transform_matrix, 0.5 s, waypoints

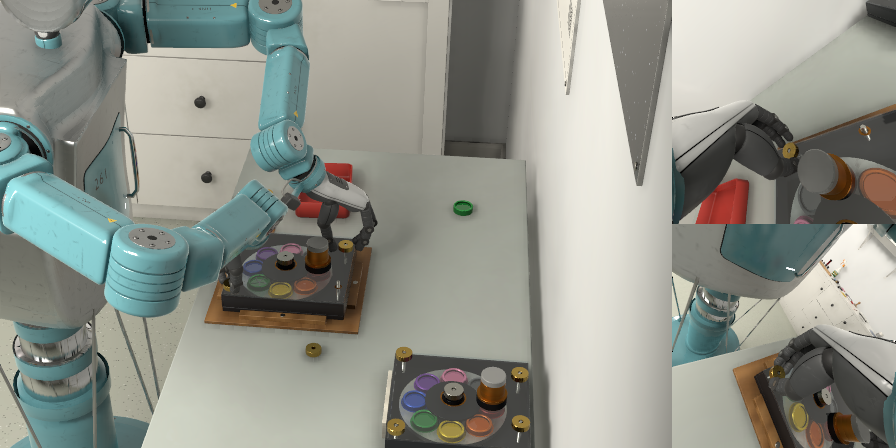R 351 -73 59, 0 0 -100, -51 86 -1, 16, tips 16 32 124, 24 64 125, 6 62 124. L 521 51 60, 0 0 -100, -93 -35 0, 27, tips 15 -25 124, 24 -68 125, 6 -68 125. Base. Camera 690 -1465 1150, -10 82 -57, 99 12 -1
right matrix: -0.861 -0.509 0.004 0.351 -0.509 0.861 -0.004 -0.073 -0.001 -0.005 -1.000 0.059; gripper: 0.016; thumb: 0.016 0.032 0.124; index: 0.024 0.064 0.125; middle: 0.006 0.062 0.124
left matrix: 0.355 -0.935 -0.001 0.521 -0.935 -0.355 0.004 0.051 -0.004 0.000 -1.000 0.060; gripper: 0.027; thumb: 0.015 -0.025 0.124; index: 0.024 -0.068 0.125; middle: 0.006 -0.068 0.125
base: 0.000 0.000 0.000

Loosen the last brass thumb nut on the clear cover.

right matrix: 0.005 -1.000 -0.003 0.349 -1.000 -0.005 0.004 -0.073 -0.004 0.003 -1.000 0.060; gripper: 0.001; thumb: 0.017 0.045 0.120; index: 0.023 0.056 0.123; middle: 0.007 0.058 0.122
left matrix: -0.621 -0.784 0.001 0.521 -0.784 0.621 0.004 0.052 -0.004 0.002 -1.000 0.060; middle: 0.006 -0.067 0.125
